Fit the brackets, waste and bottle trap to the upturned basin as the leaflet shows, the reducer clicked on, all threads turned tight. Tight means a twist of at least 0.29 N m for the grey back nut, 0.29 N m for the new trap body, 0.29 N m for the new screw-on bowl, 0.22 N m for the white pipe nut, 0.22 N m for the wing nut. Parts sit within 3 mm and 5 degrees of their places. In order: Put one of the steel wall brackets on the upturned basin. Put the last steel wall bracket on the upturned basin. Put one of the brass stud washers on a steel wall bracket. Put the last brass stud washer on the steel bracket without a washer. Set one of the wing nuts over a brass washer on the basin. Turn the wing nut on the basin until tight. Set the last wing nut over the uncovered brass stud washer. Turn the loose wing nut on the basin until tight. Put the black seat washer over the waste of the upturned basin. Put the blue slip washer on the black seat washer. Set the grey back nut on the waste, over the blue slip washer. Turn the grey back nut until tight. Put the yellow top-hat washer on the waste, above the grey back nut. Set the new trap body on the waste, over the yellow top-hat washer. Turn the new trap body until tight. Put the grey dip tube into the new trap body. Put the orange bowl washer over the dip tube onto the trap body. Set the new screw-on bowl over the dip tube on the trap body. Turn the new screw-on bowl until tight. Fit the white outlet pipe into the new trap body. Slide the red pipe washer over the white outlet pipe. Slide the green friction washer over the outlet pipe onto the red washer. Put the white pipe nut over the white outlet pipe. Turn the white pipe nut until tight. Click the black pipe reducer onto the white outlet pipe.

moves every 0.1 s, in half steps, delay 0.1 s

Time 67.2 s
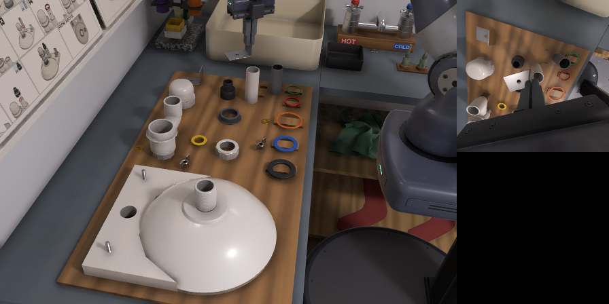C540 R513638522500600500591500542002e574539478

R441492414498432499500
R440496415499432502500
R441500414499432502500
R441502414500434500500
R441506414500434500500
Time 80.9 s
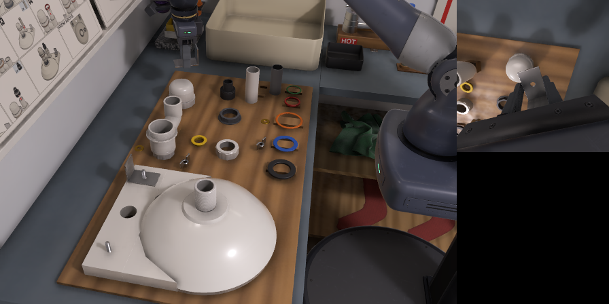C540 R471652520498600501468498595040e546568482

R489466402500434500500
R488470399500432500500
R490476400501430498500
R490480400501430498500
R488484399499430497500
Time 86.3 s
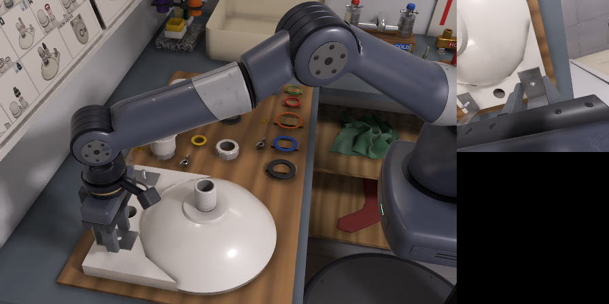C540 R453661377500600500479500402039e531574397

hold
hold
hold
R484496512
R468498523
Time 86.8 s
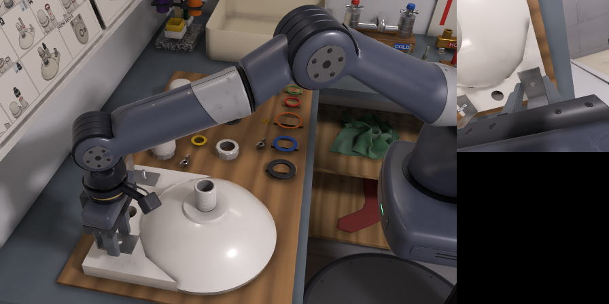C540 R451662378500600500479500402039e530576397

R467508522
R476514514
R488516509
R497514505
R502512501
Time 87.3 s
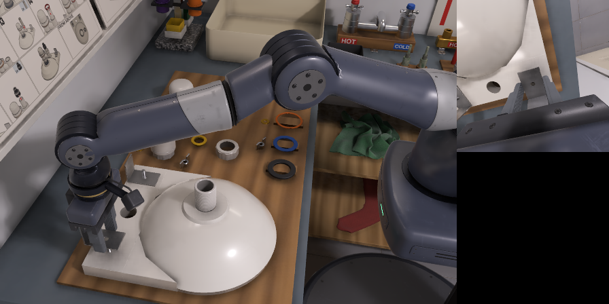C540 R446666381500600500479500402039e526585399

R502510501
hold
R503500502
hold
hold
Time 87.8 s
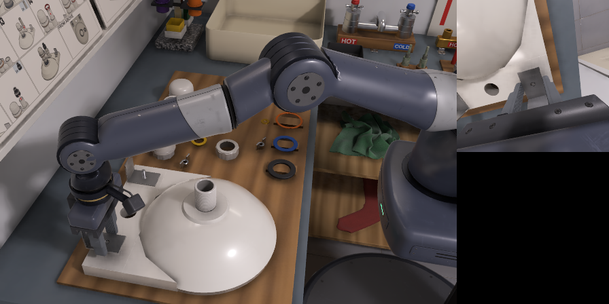C540 R446668381500600500479500402039e526586399

R502508501
R502520501
R502526501
R502520501
R502510501
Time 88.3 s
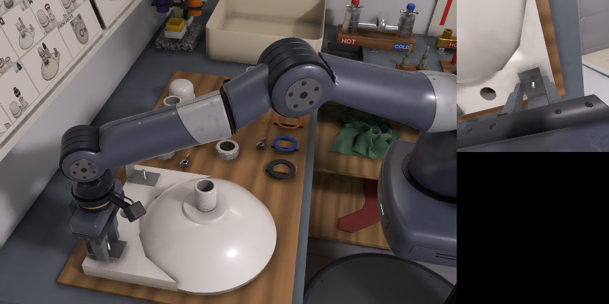C540 R446673381500600500479500402039e525589398

hold
hold
R502500501500500500510
hold
hold
hold
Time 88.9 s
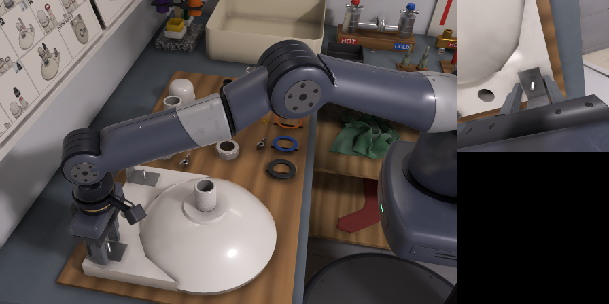C540 R446674381500600500479500402050e525589398

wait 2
R503474502
R506450506
R513434517500508500500
R525430533500518500500
R539434552500532500500
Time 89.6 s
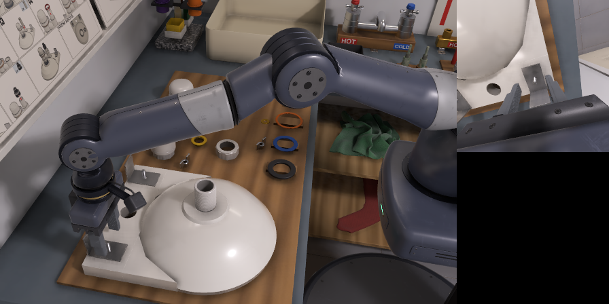C540 R447663383500600500475500403050e528578401

R552444566500546500500
R561458576500554500500
R563470579500558500500
R564478582500560500500
R563484584500560500500
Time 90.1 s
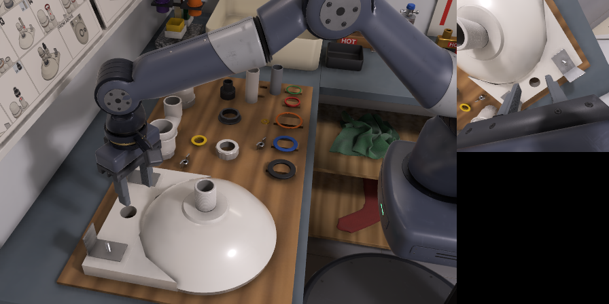C540 R460652400500600500438500421050e537559409

R565490585500560500500
R564494582500558500487
R564498582500558500500
R564500582500560500500
R564502582501560498500
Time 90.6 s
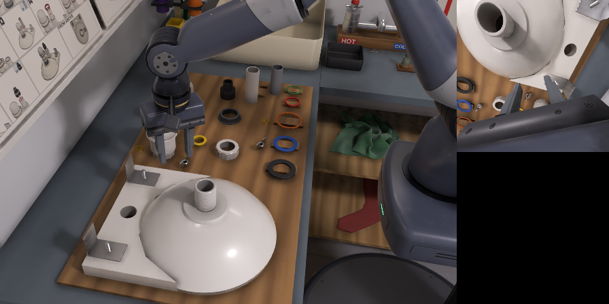C540 R478650426499600500404499473037e550544422

R564504582501560498500
R564508582500558500500
R564510582500560500500
R564512582500560500500
R564514582500560500500
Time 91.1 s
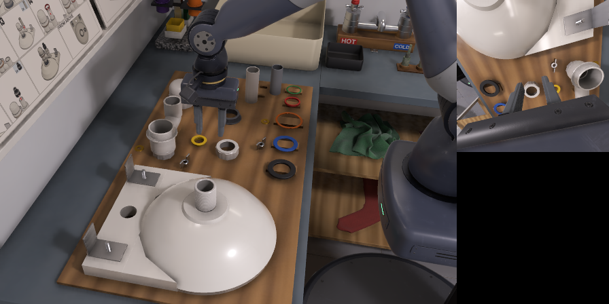C540 R494652448500600500404500529037e559539433

R562514581500558500500
R560516580501558498500
R562520581501558498500
R563522579500558500500
R563526579500558500500
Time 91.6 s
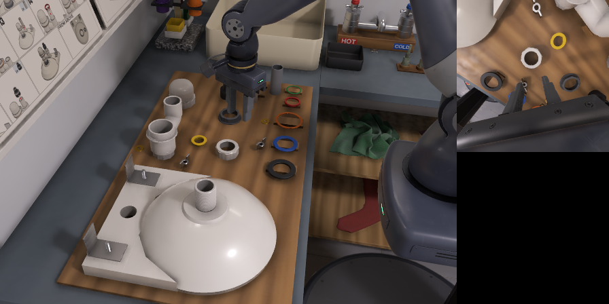C540 R509657469500600500430500572037e563538442

R559528579500558500500
R556532575501554498500
R552536566503548499500
R543538554502530501500
R529538537500512500500
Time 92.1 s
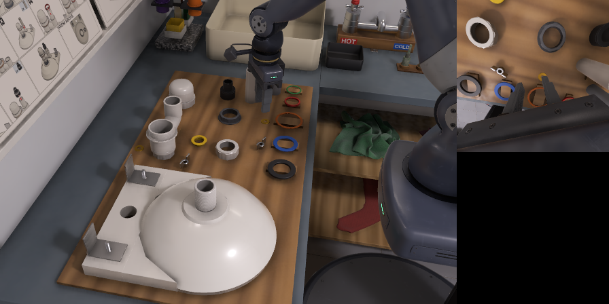C540 R524665490500600500476500597037e567542455

R514536520
R504532505
R503518499
hold
hold
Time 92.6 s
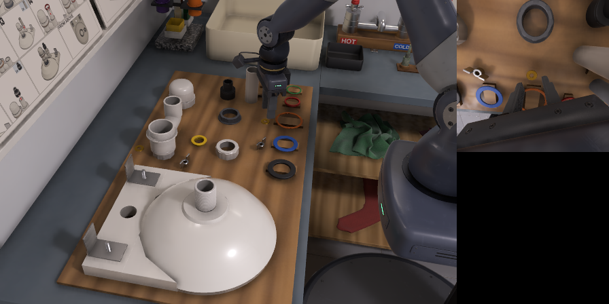C540 R528674495500600500481500598037e565547461

hold
R500500500
hold
R497506498
R493518496
R490528497
R494530499
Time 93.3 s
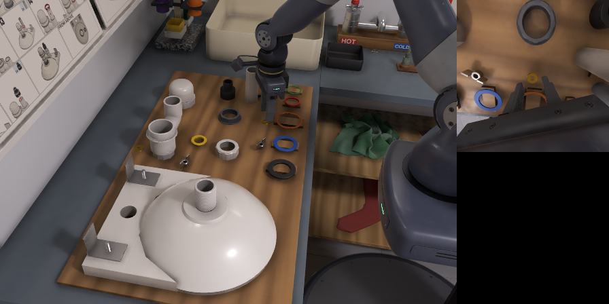C540 R527678495500600500481500598037e563549462

R498524499
R503514499
R503506499
hold
R503502499500500500483
hold
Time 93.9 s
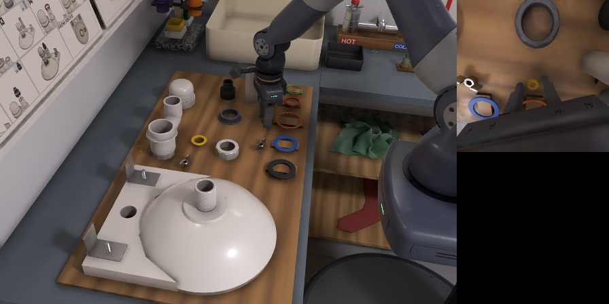C540 R526681495500600500481500598036e561552463

hold
hold
hold
hold
R501502498500500500495
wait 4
R494480490
R485458478
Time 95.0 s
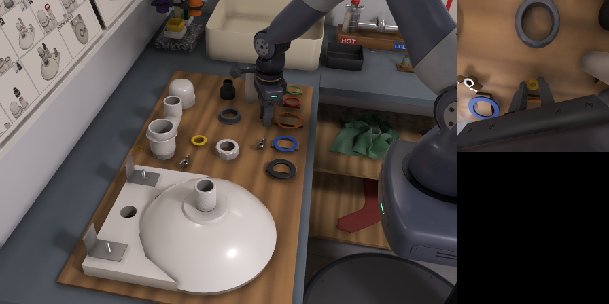C540 R526681495500600500481500598023e561552463

R469446457
R454444439
R442448428
R439454422
R437462421
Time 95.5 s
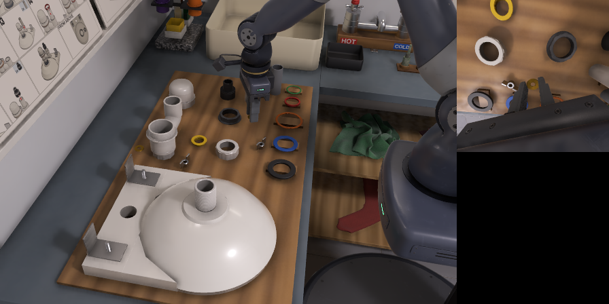C540 R515667480500600500481500598023e561544451

R436466418
R436468418
R434470417
R436476418
R434478417
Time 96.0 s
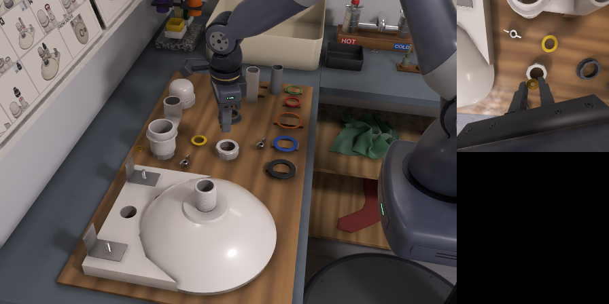C540 R497658457500600500481500598023e557542437

R433478416
R433480416
R434482417
R434484417
R435486415
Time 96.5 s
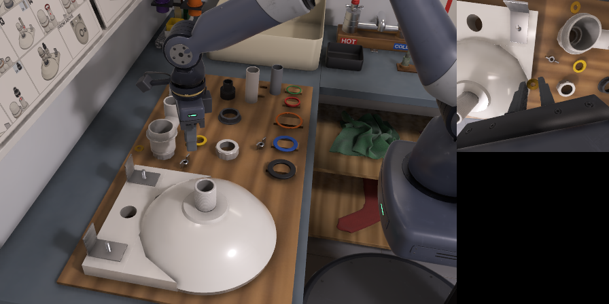C540 R479653433500600500481500598023e549545426

R434488414
R434490417
R434494417
R434498417
R433502416
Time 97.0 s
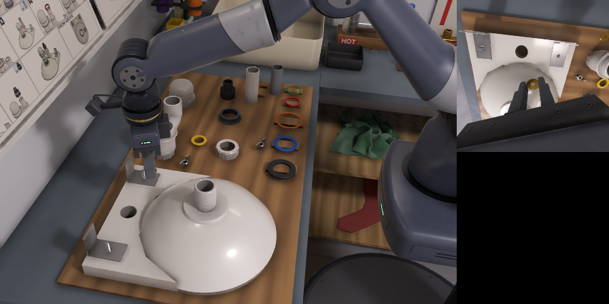C540 R461651410501600500481500598023e539556415

R434510419
R439518424
R453528441
R468536459501500503500
R482538478
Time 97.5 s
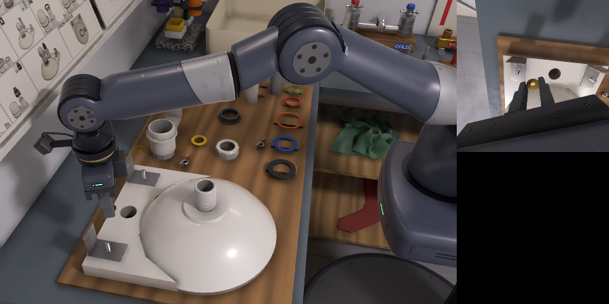C540 R445658389500600500481500598023e527581403

R495534493
R499518502
R501506503
hold
hold
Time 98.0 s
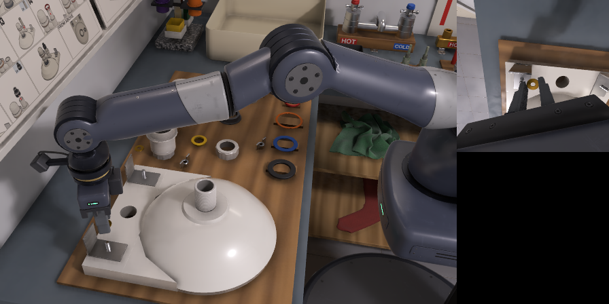C540 R444663388500600500481500598023e526584402

R505496482
R510498466
R509506468
R505516480
R503518490
R504512498
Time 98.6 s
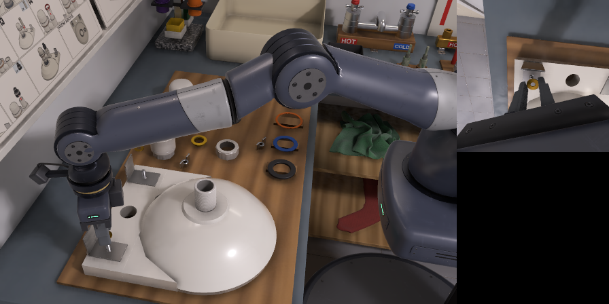C540 R445665381500600500481500598023e526586398

R503510502
R502510501
R502506501
hold
hold
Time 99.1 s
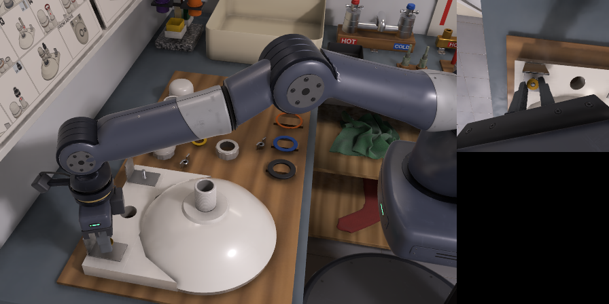C540 R445668381500600500481500598023e525587398

R502510501
R502520501
R502522501
R502516501
R502510501
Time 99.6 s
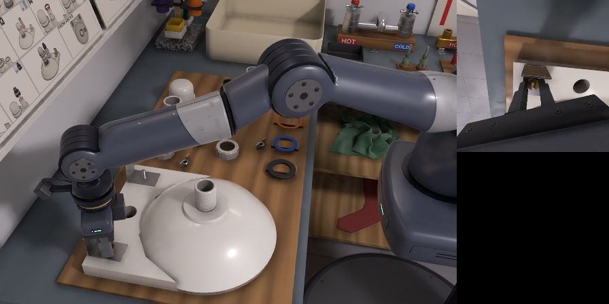C540 R445672381500600500481500598023e525588398

hold
hold
R502498501500500500510
R502498501500500500508
hold
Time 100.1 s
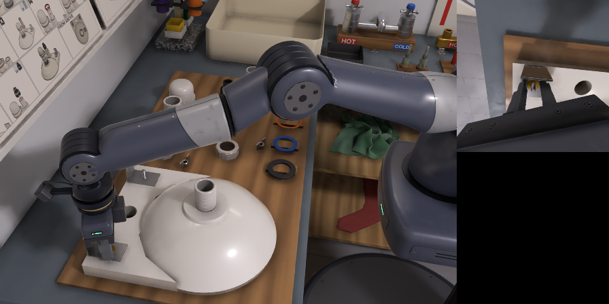C540 R445673381500600500481500598031e525589398

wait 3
R502478504
R504458509
R504448530499506502500
R505450556500512500500
R505456581500516500500
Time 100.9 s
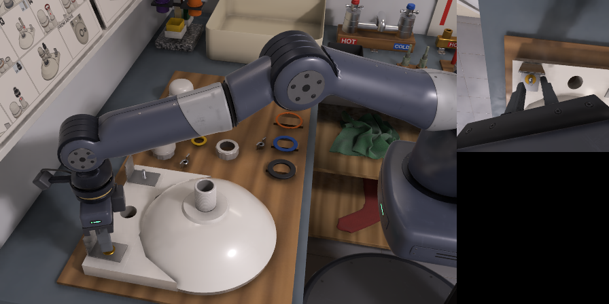C540 R445665385499600500484500599031e526582402

R505464597499520502500
R506472607499522502500
R507480610500524500505
R507488610502524501500
R507492610502524501500
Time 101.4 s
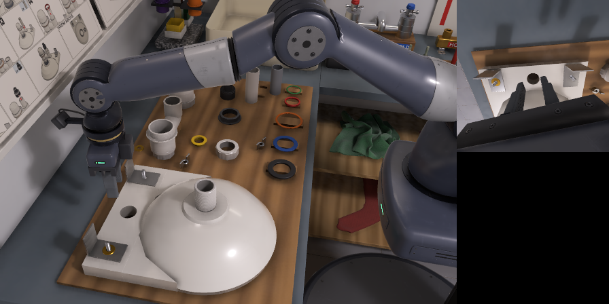C540 R446658409499600500501500600036e528575413

R506494611499524502500
R505500609499524502500
R507508610502524501500
R506514607502522501500
R506524607501522503500
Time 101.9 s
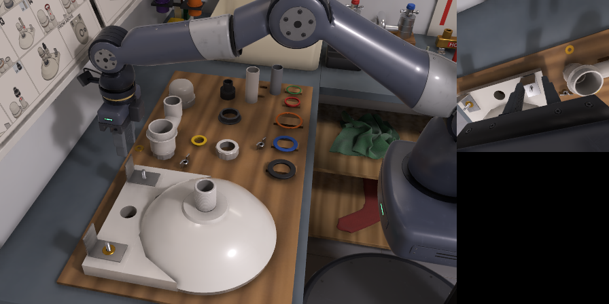C540 R447658439498600500524500597036e529575428

R506534600499522502500
R505546576499516502500
R503554555500508500500
R503550527
R502540508
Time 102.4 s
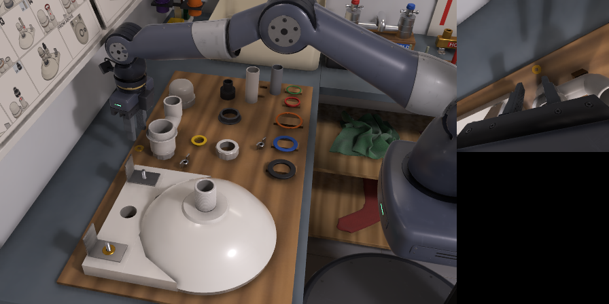C540 R447668462497600500539501592036e527585441

R500520500502500501500
R500504500
hold
hold
hold
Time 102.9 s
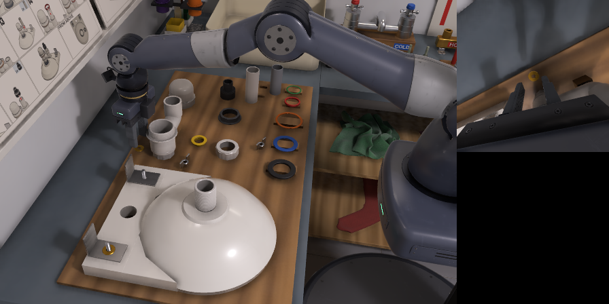C540 R447674464497600501539500592036e526589441

hold
R503498499
R502498497
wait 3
R501514507
R499528511
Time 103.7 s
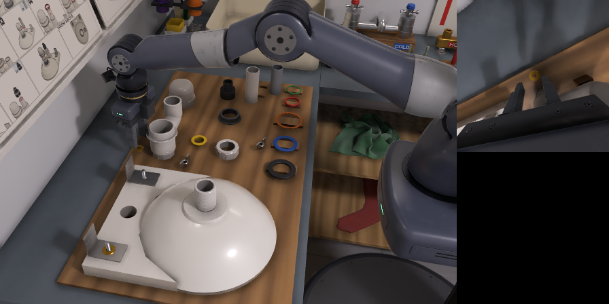C540 R447675464497600501539500592036e526590441

R500534509
R501526503
R502518501
R500510500
hold
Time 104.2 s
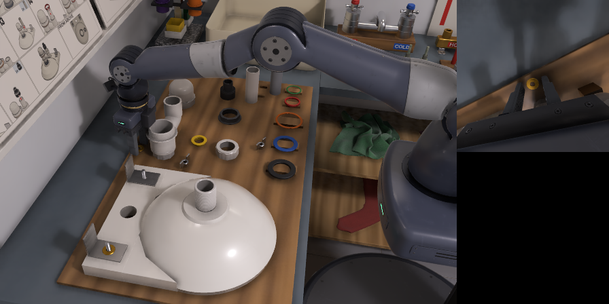C540 R447681465497600501539500592036e525594442

hold
hold
R503504499500500500483
hold
hold
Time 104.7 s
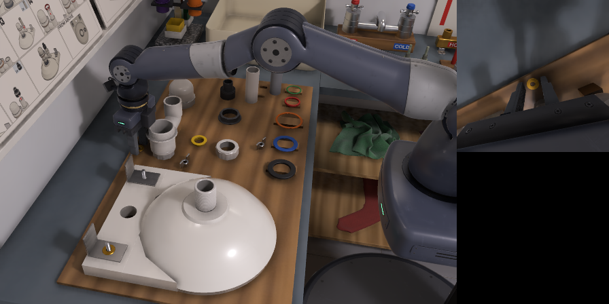C540 R446681465497600501539500592023e525595442

hold
R502504501
hold
hold
hold
R504478500
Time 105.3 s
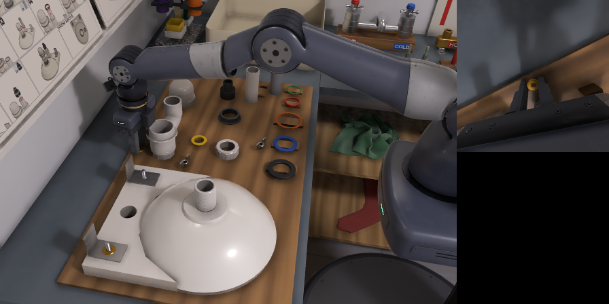C540 R446681465497600501539500592022e525595442

R508452498
R515422494
R522406490
R533400486
R541404484
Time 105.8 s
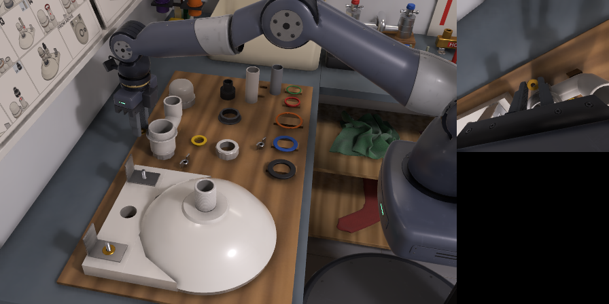C540 R450664463497600501539500592022e528582441

R549408479
R555412476
R560416475
R564422472
R567424467
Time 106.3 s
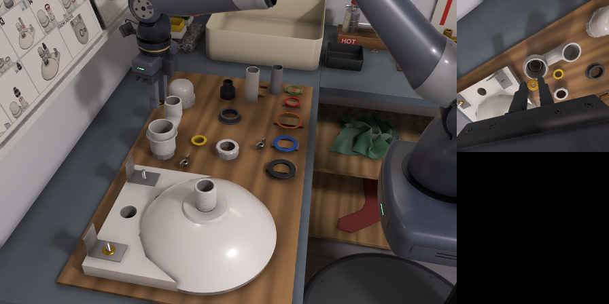C540 R464640457497600501539500592022e542556436

R568428465
R569430463
R568432461499500497500
R561436457
R552444456
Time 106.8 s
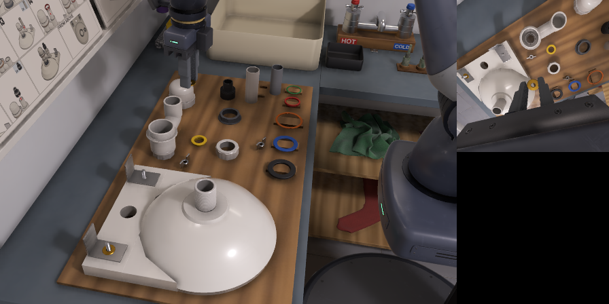C540 R484620446498600501539500592022e564535428

R533460459
R510472462
R484492468499500497500
R460510473
R438532479
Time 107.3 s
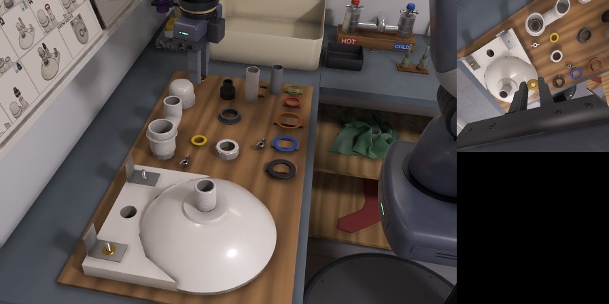C540 R483615436499600501539500592022e565534424

R426550485498500499500
R424564492
R431572496
R439580498
R448584498
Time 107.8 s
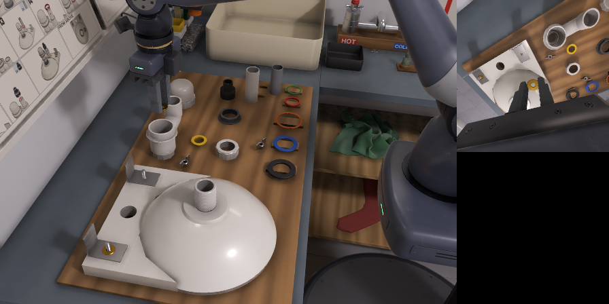C540 R466630433500600500539500592022e549546424

R459590500
R469594501500500500500
R481588501
R490578501
R497558501
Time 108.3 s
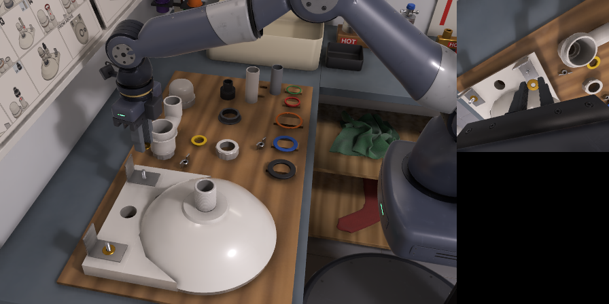C540 R456655433501600500539500592022e535562425

R502538501
R502520501
hold
hold
hold
hold
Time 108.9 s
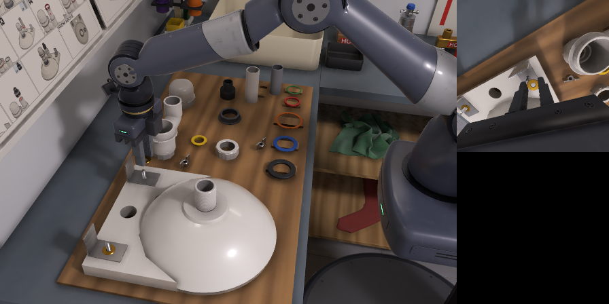C540 R456662433500600500539500592022e532567425

R498502492
R494506483
R495512484
R499516493
R501514498
R500510500
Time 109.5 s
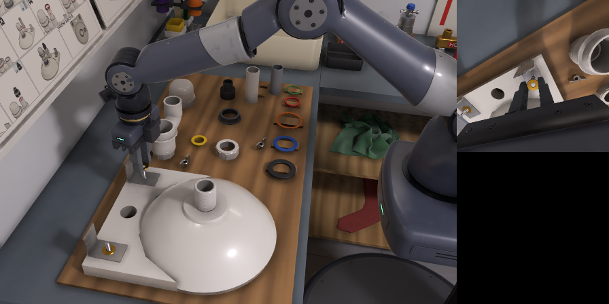C540 R455666430500600500539500592022e531569424

R500508500
R502508501
hold
hold
hold
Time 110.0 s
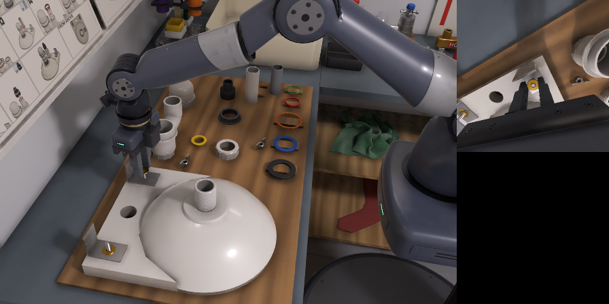C540 R455668430500600500539500592022e530570424

R502510501
R502520501
R502522501
R502518501
R503510499
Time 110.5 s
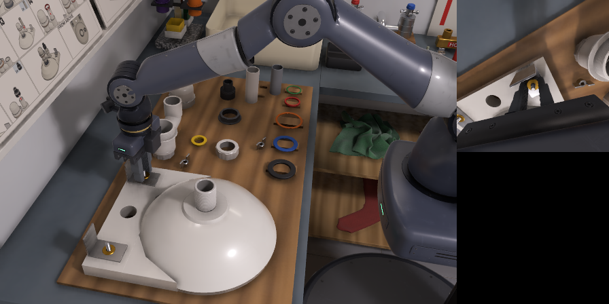C540 R455672430500600500539500592022e529573424

hold
hold
R502498501
R502498501500500500509
hold
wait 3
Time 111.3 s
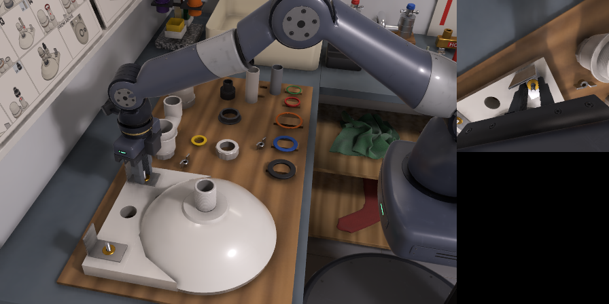C540 R455673430500600500539500592027e529573424

hold
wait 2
R503476502
R506454506
R515440513499502502500
R530440524499504502521
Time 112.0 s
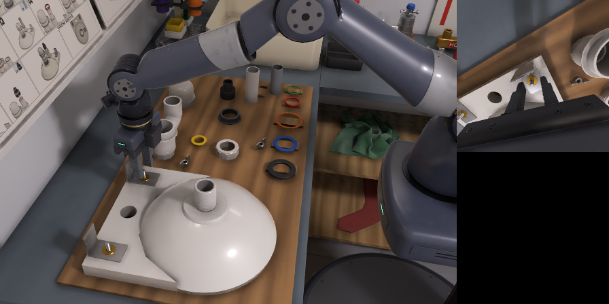C540 R456665431500600500540500592031e532568425

R546454540500506500500
R560476552500508500500
R568502559500510500500
R570524558500510500500
R556542548
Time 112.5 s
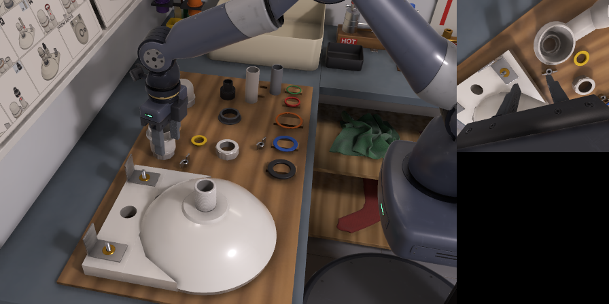C540 R470661444499600500546500589052e540557430

R540548532501504498500
R521546516
R506534506
R502518501
hold
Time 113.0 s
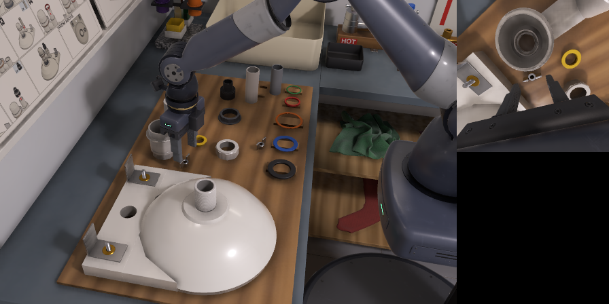C540 R476672450500600500548500588052e540558435

R503500499
hold
hold
R499510502
R497524501
